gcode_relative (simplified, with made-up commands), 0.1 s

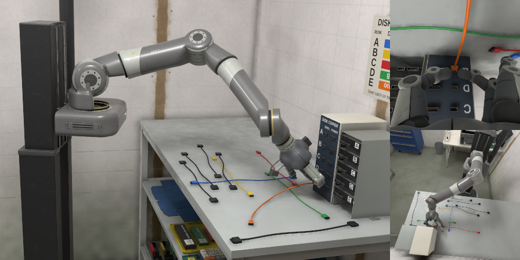R 833 -139 53, 63 23 -74, -32 95 2, 12, tips 0 -19 158, 30 108 170, 0 16 161, -30 101 174. Base. Camera 432 -1663 613, 0 97 -26, 100 1 5

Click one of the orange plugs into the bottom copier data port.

G91 G1 X-3.3 Y-0.1 Z-0.1 A-0.5 B0.2 C-0.5 S12.7
M100 (ring) 0.0 6.4 -4.8
